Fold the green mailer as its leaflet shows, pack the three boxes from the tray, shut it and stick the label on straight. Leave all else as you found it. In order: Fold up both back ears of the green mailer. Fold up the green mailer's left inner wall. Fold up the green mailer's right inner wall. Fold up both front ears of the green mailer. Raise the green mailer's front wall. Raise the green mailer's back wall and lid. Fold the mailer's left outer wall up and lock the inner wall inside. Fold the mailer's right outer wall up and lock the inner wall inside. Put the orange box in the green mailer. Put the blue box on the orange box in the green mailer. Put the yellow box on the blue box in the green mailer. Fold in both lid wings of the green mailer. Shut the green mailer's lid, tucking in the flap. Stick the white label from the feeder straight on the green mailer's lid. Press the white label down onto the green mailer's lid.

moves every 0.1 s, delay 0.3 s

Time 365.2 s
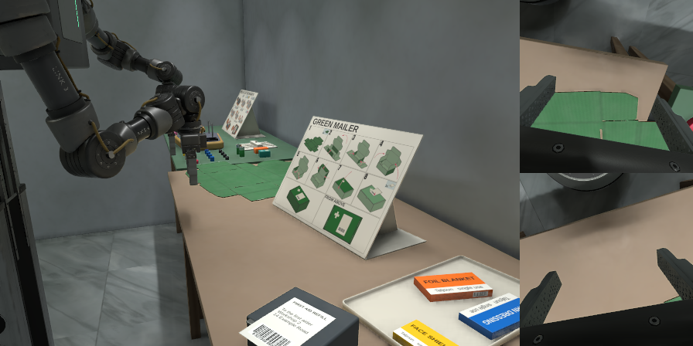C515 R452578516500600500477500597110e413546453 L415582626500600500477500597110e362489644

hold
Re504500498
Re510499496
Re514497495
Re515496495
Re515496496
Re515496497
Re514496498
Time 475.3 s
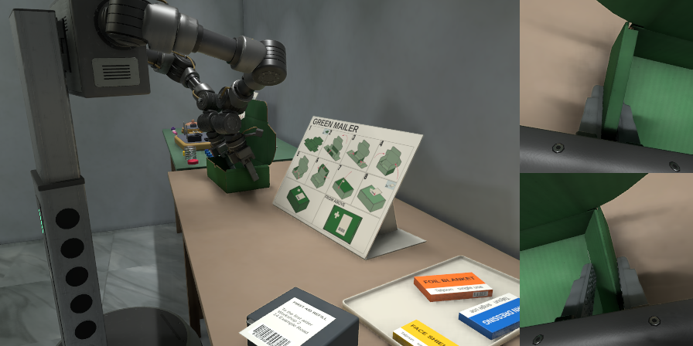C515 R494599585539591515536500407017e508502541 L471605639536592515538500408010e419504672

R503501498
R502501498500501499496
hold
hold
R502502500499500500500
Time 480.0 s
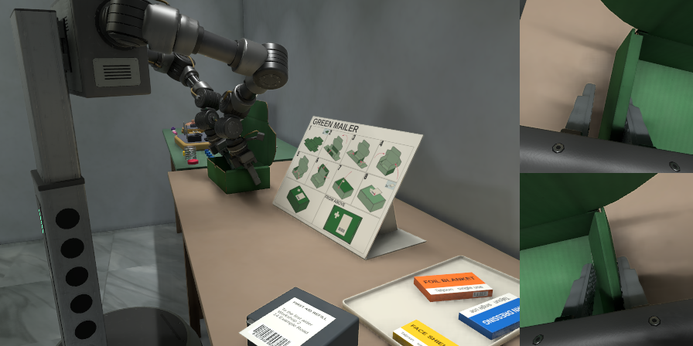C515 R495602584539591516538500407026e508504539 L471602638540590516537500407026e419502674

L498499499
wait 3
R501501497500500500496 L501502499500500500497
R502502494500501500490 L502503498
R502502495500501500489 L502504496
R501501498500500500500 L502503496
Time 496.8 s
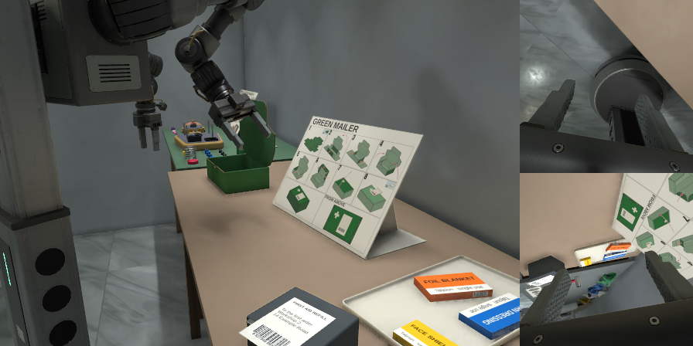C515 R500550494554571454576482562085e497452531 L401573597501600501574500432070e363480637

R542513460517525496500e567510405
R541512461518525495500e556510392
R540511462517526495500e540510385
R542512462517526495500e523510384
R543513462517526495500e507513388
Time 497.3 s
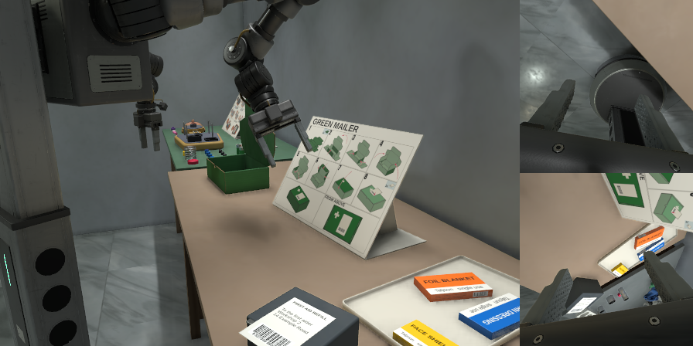C515 R523557473537582456593464511082e532455486 L402573597501600501574500432070e363480637

R543513462517525495497
R543513465517525496500e483525401
R543514466517525496500e475537411
R544516464517526495500e470538423
R544517463517526495500e470531441 Le500500499
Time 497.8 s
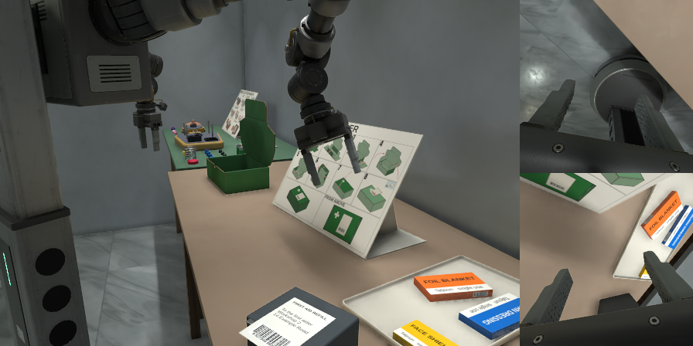C515 R546565452524592469581463455079e535464427 L402573597501600501574500432070e363480637

R545517464517525495500
R545518465517525494500
R545520466517525494497
R545523467516525495500
R540526472514521495500
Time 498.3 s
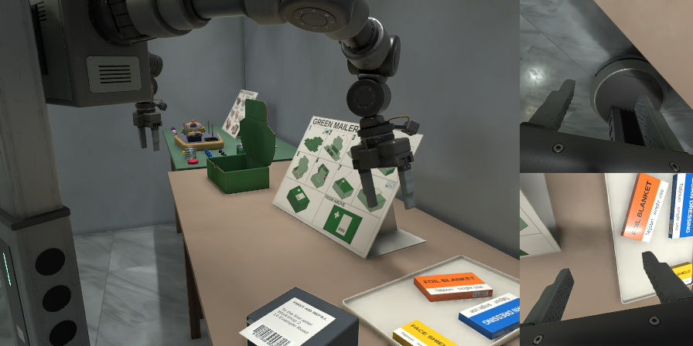C515 R569575432521597488546479414079e521478399 L402573597501600501574500432070e363480637

R534530478512517496500
R522537488508510497500e513514521 Le500500499
R509540498e511520521
R501528503501500499500
R500511505
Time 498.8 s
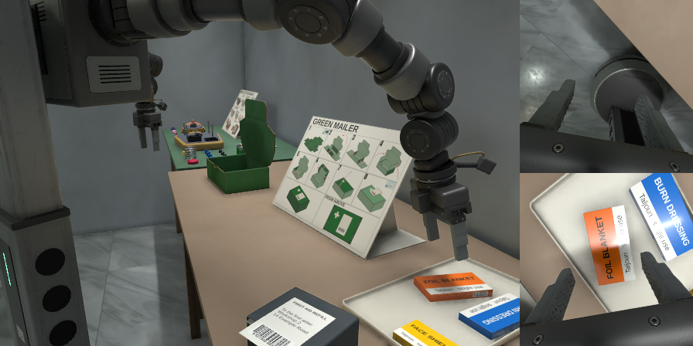C515 R587591417525597502511499401076e524482404 L402573597501600501574500432070e363480637

hold
hold
hold
hold
hold
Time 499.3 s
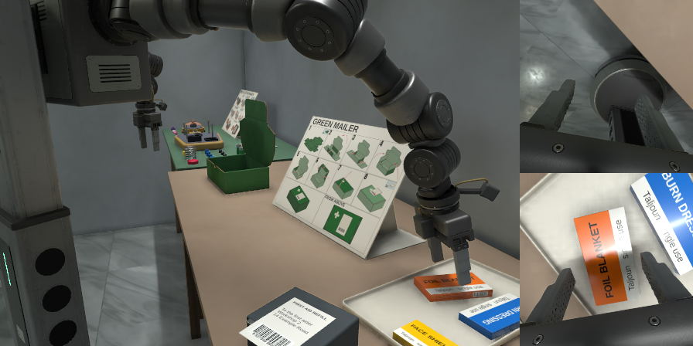C515 R587598417526597502511500401076e526486407 L401573597501600501574500432070e363480637

R501500502
hold
hold
hold
R501509497
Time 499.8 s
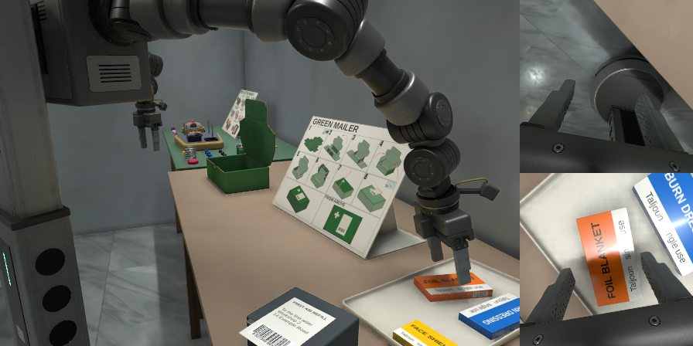C515 R588598418526597503511500401076e526486408 L402573597501600501574500432070e363480637

R503518495
R502519497
R501515500500500500497
R500508500500500500496
hold
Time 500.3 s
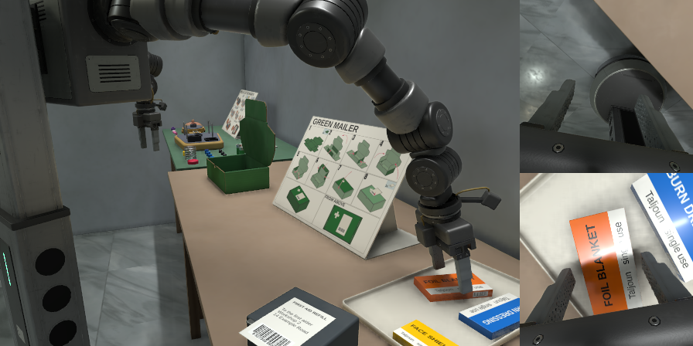C515 R589604417525597503511500401076e527490411 L402573597501600501574500432070e363480637

R499499500500500500497
R500500500
R500500500500500500497
hold
R500500500500500499497
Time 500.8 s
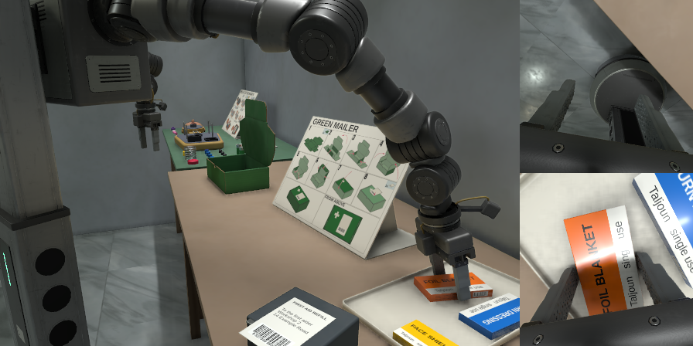C515 R589606417525597503511500401069e528492413 L401573597501600501574500432070e363480637

hold
R500499500500500500497
hold
hold
R500498500
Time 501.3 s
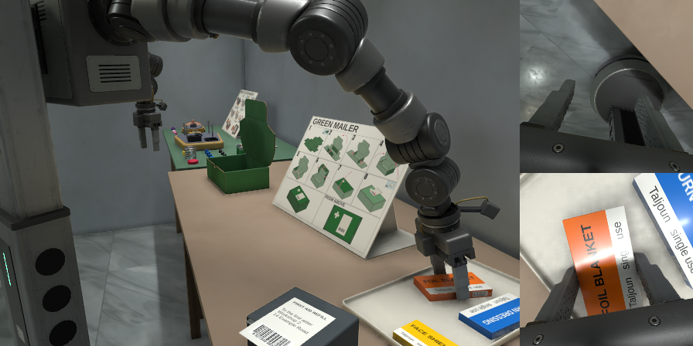C515 R589606417526597503511500401062e527492412 L402573597501600501574500432070e363480637

R500486500
R499472500
R499458500
R497452501
R489456506500497500500
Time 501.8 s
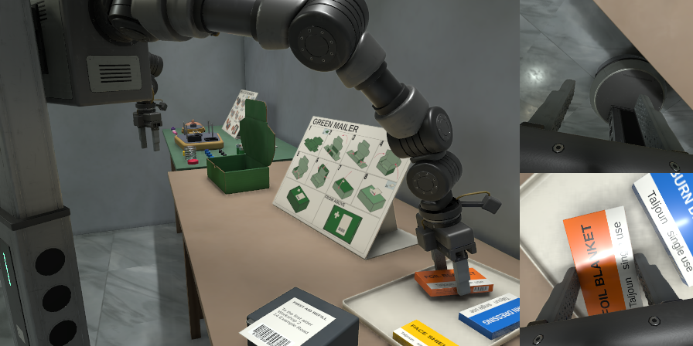C515 R589600417526597503511500401061e526488409 L402573597501600501574500432070e363480637

R477466513500494501500
R462480522500490501500
R449492529500487500500
R441499532500485500500
R439501535501484501500
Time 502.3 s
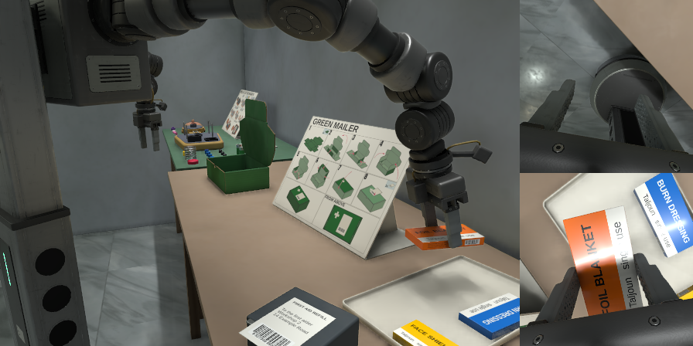C515 R579580422525597505520500402061e516479393 L402573597501600501574500432070e363480637

R442502537501484501500e490500491
R444503540500484501500e498503498
R450502544500484501500
R454501548500484501500
R458501553500484501500
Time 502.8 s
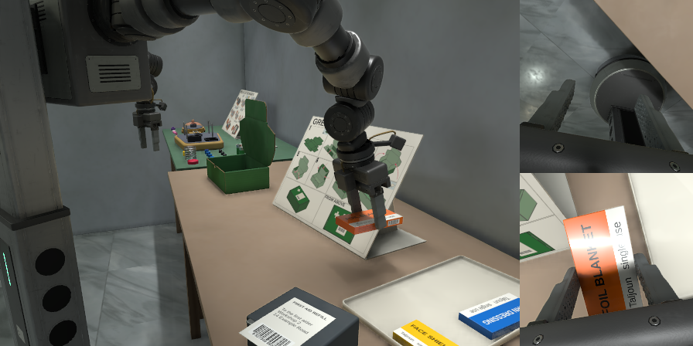C515 R548580441523597512547499412061e510478387 L401573597501600501574500432070e363480637

R462501557500484500500
R468501561501484500500
R471500563501484501500e536508560
R472500564500484501500e535508570
R473499564500485500500e529507577
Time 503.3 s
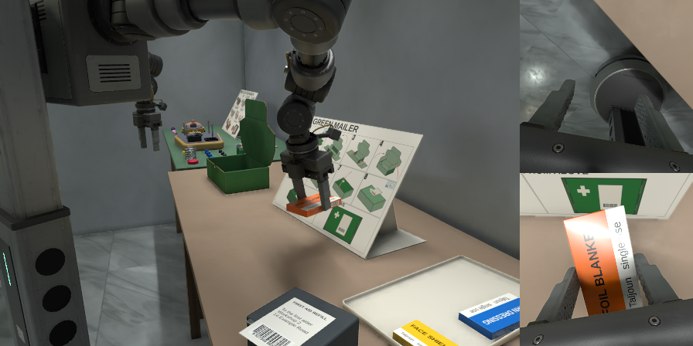C515 R527581470519596518571499429061e524482404 L402573597501600501574500432070e363480637

R473500564500485500500e523506579
R473499564500484500500e515504580
R472499564500484501500e507505577
R473499563500484501500e499503574
R473500563500484500500e493502573
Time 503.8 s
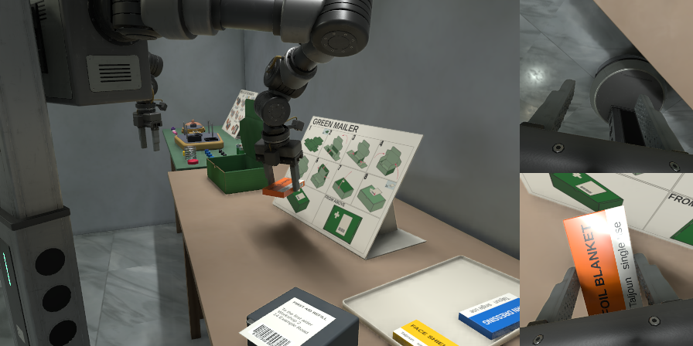C515 R512581505512597523588500453061e538485446 L402573597501600501574500432070e363480637

R472500564501484500500e489501568
R472500564501485500500
R473499563500485500500
R474499563500484500500
R475500563501484500500
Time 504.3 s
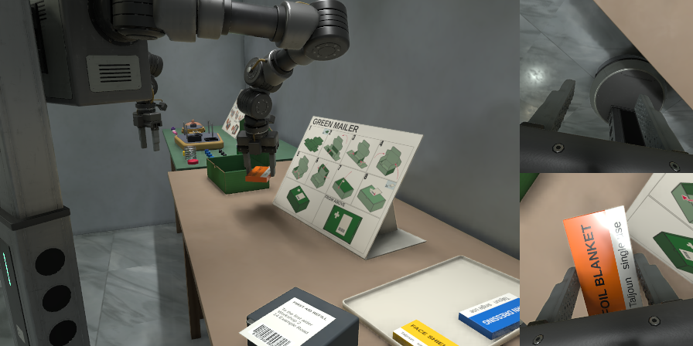C515 R497581539505597525598500481061e534486484 L402573597501600501574500432070e363480637

R476500565501484500500
R479500565501484500500e467498549
R481501565500485500500
R482501566501485500500
R481501565501484500500
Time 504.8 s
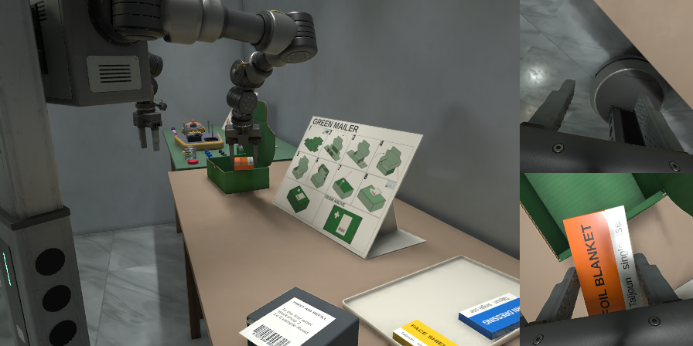C515 R484581574497597525599500511061e519487513 L402573597501600501574500432070e363480637

R483501561501485500500
R490500538501491500500
R498500513
hold
hold
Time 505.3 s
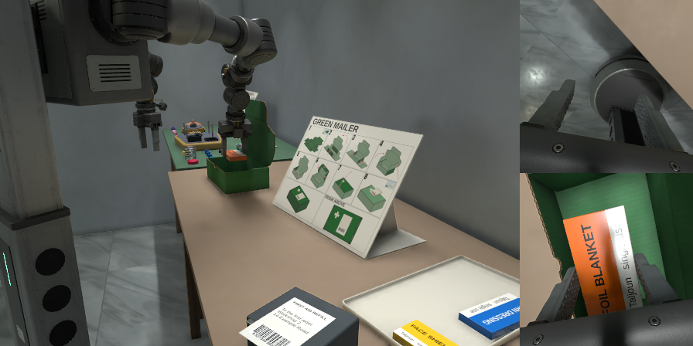C515 R474582605490597524593501536061e495488534 L401573597501600501574500432070e363480637

hold
R500500501500500499500
R500508501
R500522499
R501534498
